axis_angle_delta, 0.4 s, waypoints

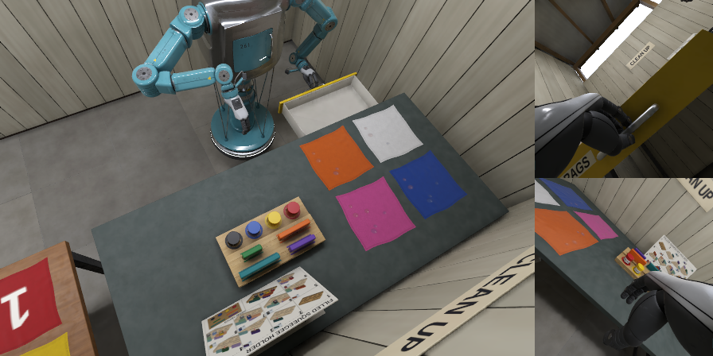R 450 -216 974, 0 0 -100, 100 0 0, 64, tips 15 8 125, 21 87 125, 4 87 125. L 250 338 710, 82 1 -57, -57 -1 -82, 0, tips 16 -39 123, 26 -53 124, 5 -54 124. Base. Camera 1116 -522 2016, -34 24 -91, 48 88 6

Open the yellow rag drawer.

right position: -0.1 -0.1 0.0; rotation: 0.50 -0.86 -0.02 0.1; gripper: 6.4; thumb: 0.0 0.0 0.0; index: 0.0 0.0 0.0; middle: 0.0 0.0 0.0
left position: -1.6 -0.1 0.4; rotation: 0.24 -0.47 -0.85 0.4; thumb: 0.3 -2.6 -1.2; index: -0.6 1.6 -0.8; middle: 0.0 0.8 -0.4
